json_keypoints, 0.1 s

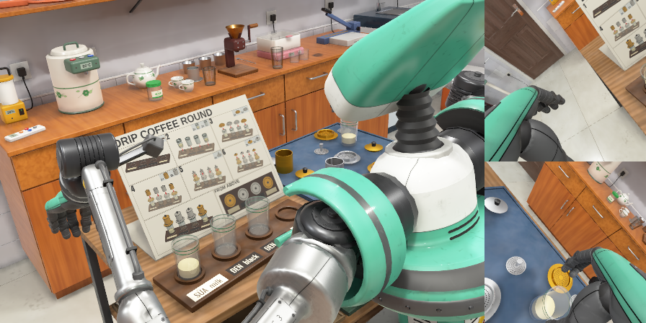R 627 -511 137, 0 0 -100, 95 30 0, 72, tips 15 3 124, 24 91 126, 6 91 125, -10 40 66, -21 39 60. L 349 447 244, 0 0 -100, -100 1 0, 96, tips 15 12 123, 21 -106 124, 4 -106 125, -13 -107 122, -28 -104 102. Base. Camera -327 652 685, 72 -55 -43, -63 -77 -7
{"right": {"points": [627.2, -511.5, 256.6, 582.8, -525.4, 136.8, 670.8, -497.6, 136.5], "thumb": [15.3, 3.3, 124.5], "index": [23.8, 90.5, 125.5], "middle": [6.0, 90.8, 125.3], "ring": [-10.0, 40.0, 66.2], "little": [-21.4, 39.3, 59.6]}, "left": {"points": [348.7, 446.6, 363.7, 291.2, 447.1, 243.4, 407.2, 446.0, 243.9], "thumb": [15.1, 12.0, 123.1], "index": [21.1, -105.7, 124.2], "middle": [4.0, -106.3, 125.3], "ring": [-12.5, -106.8, 121.6], "little": [-28.1, -104.4, 102.2]}, "base": [0.0, 0.0, 0.000]}

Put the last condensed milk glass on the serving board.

{"right": {"points": [635.6, -528.1, 254.7, 591.6, -542.0, 134.8, 680.0, -515.8, 134.7], "thumb": [15.4, 3.0, 124.5], "index": [23.7, 90.2, 125.5], "middle": [6.0, 91.0, 125.3], "little": [-21.0, 39.4, 59.4]}, "left": {"points": [349.0, 446.9, 363.3, 291.5, 447.3, 243.0, 407.4, 446.3, 243.5]}}
